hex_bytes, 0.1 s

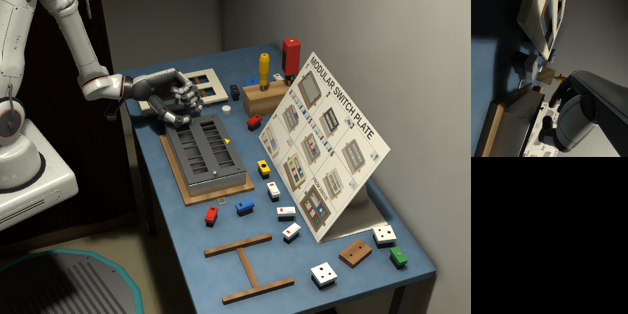R -117 1068 1348, 78 33 -53, 57 -4 82, 10, tips 24 44 155, 25 89 156, 9 61 105, -14 57 94, -30 55 85. Base. Camera 1155, 0 67 74, 100 1 0

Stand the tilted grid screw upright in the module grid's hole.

78D7F87D5800800800ED4800800800800800800800800800800800800800800800800800800
